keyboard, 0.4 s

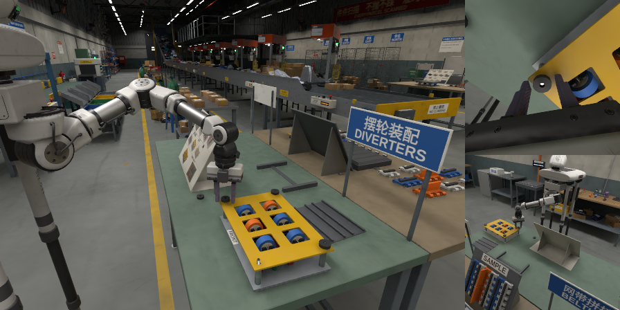R -28 445 747, -2 100 -5, 98 1 -18, 42. Base. Camera 534, 0 36 93, 100 1 0

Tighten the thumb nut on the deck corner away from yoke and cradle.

> w1 i2 q23 x40
